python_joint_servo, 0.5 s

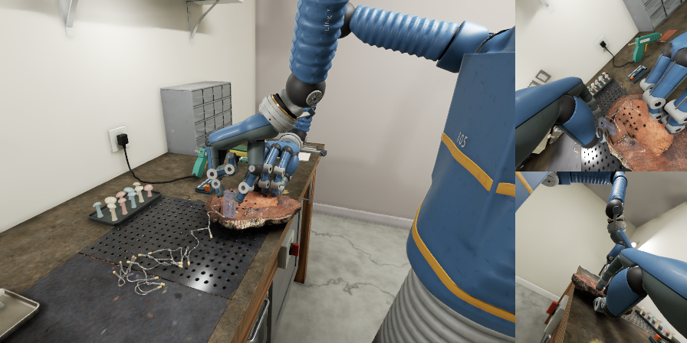R joints 110 7 1 98 -93 79 11, 574 -33 51, 6 71 -70, 6 70 71, 21, tips 27 53 197, 37 99 199, 6 101 200, -22 97 193. L joints 136 3 29 121 58 46 -58, 646 125 115, 10 20 -98, -99 3 -10, 13, tips 26 -49 198, 28 -103 199, 11 -72 101, -19 -69 90. Torso joints 336. Camera 370 699 439, 31 -87 -39, -94 -33 0
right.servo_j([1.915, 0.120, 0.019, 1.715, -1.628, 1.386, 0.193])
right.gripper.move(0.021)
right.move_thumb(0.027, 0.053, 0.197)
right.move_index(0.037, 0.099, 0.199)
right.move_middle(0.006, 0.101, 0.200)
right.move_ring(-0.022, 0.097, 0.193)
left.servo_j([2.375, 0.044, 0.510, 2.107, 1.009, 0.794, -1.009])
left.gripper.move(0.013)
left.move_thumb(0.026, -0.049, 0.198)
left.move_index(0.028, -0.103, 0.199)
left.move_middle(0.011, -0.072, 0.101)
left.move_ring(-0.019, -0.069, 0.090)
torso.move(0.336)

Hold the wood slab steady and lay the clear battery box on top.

right.servo_j([1.916, 0.120, 0.018, 1.716, -1.626, 1.382, 0.196])
right.gripper.move(0.006)
right.move_thumb(0.027, 0.055, 0.197)
right.move_index(0.037, 0.098, 0.199)
right.move_middle(0.007, 0.097, 0.198)
right.move_ring(-0.022, 0.096, 0.193)
left.servo_j([2.375, 0.039, 0.511, 2.105, 1.020, 0.798, -1.008])
left.gripper.move(0.016)
left.move_thumb(0.026, -0.045, 0.198)
left.move_index(0.028, -0.106, 0.200)
left.move_ring(-0.018, -0.068, 0.090)
